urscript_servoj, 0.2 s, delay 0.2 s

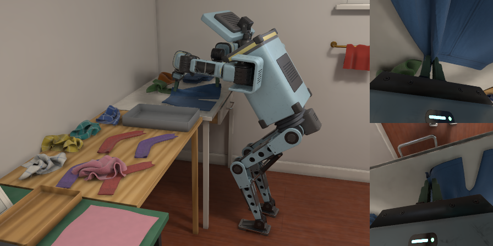R joints 127 44 -90 132 93 -90 80, 378 -155 851, 0 0 -100, -15 99 0, 6. L joints 127 -2 -100 62 83 -79 75, 631 -35 824, 25 6 -97, -17 99 1, 7. Torso joints 310. Base. Camera -512 2043 1489, 43 -83 -36, -89 -45 -2
servoj([2.2107, 0.7613, -1.5755, 2.3114, 1.6233, -1.5735, 1.3943]) # right
rq_move(240) # right
servoj([2.2166, -0.0328, -1.7470, 1.0752, 1.4544, -1.3813, 1.3007]) # left
rq_move(238) # left
set_torso([0.310])
set_base([0.000, 0.000, 0.0000])

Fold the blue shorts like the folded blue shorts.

servoj([2.2908, 0.6424, -1.5477, 2.2661, 1.7268, -1.6081, 1.4620]) # right
rq_move(237) # right
servoj([2.2355, 0.0428, -1.7222, 1.1711, 1.4569, -1.3702, 1.3242]) # left
rq_move(237) # left
